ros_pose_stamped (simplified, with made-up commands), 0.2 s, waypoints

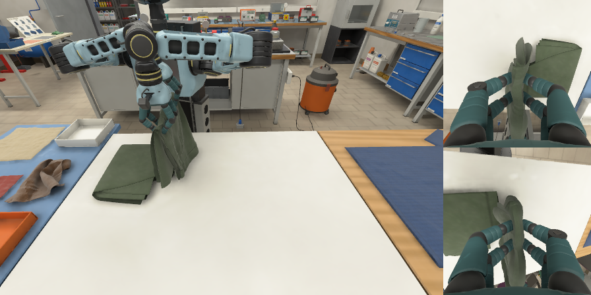R 291 165 259, -10 26 -96, -33 90 28, 3, tips 18 -9 128, 19 11 129, -19 12 129, -19 -9 128. L 449 223 259, 0 0 -100, 34 -94 0, 3, tips 18 10 128, 19 -9 128, -19 -10 129, -19 10 129. Base. Camera 849 556 571, -73 -27 -62, -34 94 -1
right_pose: {position: {x: 0.2913, y: 0.1649, z: 0.2591}, orientation: {x: 0.172, y: -0.975, z: -0.139, w: 0.024}}
right_gripper: {position: 0.0033}
right_thumb: {thumb_x: 0.0181, thumb_y: -0.0088, thumb_z: 0.1277}
right_index: {index_x: 0.0186, index_y: 0.0107, index_z: 0.1289}
right_middle: {middle_x: -0.0186, middle_y: 0.0118, middle_z: 0.1295}
right_ring: {ring_x: -0.0186, ring_y: -0.0090, ring_z: 0.1282}
left_pose: {position: {x: 0.4486, y: 0.2230, z: 0.2591}, orientation: {x: -0.985, y: -0.174, z: 0.000, w: 0.002}}
left_gripper: {position: 0.0030}
left_thumb: {thumb_x: 0.0183, thumb_y: 0.0099, thumb_z: 0.1281}
left_index: {index_x: 0.0186, index_y: -0.0093, index_z: 0.1282}
left_middle: {middle_x: -0.0186, middle_y: -0.0096, middle_z: 0.1285}
left_ring: {ring_x: -0.0186, ring_y: 0.0103, ring_z: 0.1287}
base: {forward: 0.0000, left: 0.0000, turn_left: 0.000}

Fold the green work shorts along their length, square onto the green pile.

right_pose: {position: {x: 0.2935, y: 0.1530, z: 0.2416}, orientation: {x: 0.176, y: -0.974, z: -0.143, w: 0.025}}
right_gripper: {position: 0.0000}
right_thumb: {thumb_x: 0.0182, thumb_y: 0.0163, thumb_z: 0.1120}
right_index: {index_x: 0.0186, index_y: -0.0284, index_z: 0.0981}
right_middle: {middle_x: -0.0186, middle_y: -0.0285, middle_z: 0.0973}
right_ring: {ring_x: -0.0186, ring_y: 0.0283, ring_z: 0.0984}
left_pose: {position: {x: 0.4508, y: 0.2110, z: 0.2413}, orientation: {x: -0.985, y: -0.174, z: 0.001, w: 0.005}}
left_gripper: {position: 0.0000}
left_thumb: {thumb_x: 0.0186, thumb_y: -0.0161, thumb_z: 0.1116}
left_index: {index_x: 0.0186, index_y: 0.0273, index_z: 0.0984}
left_middle: {middle_x: -0.0186, middle_y: 0.0277, middle_z: 0.0987}
left_ring: {ring_x: -0.0186, ring_y: -0.0273, ring_z: 0.0988}
base: {forward: 0.0000, left: 0.0002, turn_left: 0.000}
